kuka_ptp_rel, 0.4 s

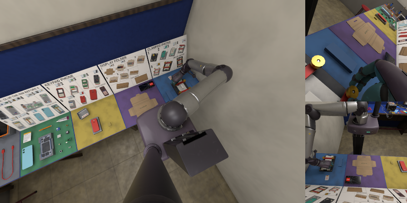R joints 74 92 49 67 143 -73 50, 391 -278 56, -1 3 -100, -18 98 3, 18, tips 13 30 124, 24 63 126, 6 62 125, -10 43 56, -22 42 51. Torso joints 875. Base. Camera -6 130 932, 33 -14 -93, -39 -92 0

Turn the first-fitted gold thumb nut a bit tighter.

PTP_REL {A1 0.58, A2 -1.46, A3 0.33, A4 1.77, A5 0.30, A6 -0.31, A7 0.71}
GRIP(38.0)
SET_thumb({thumb_x -0.5, thumb_y -13.9, thumb_z 0.8})
SET_index({index_x -0.2, index_y 13.4, index_z -0.2})
SET_middle({middle_x 0.0, middle_y 13.4, middle_z 0.9})
SET_ring({ring_x 0.2, ring_y -1.2, ring_z 3.8})
SET_little({little_x -0.4, little_y -1.5, little_z 3.5})
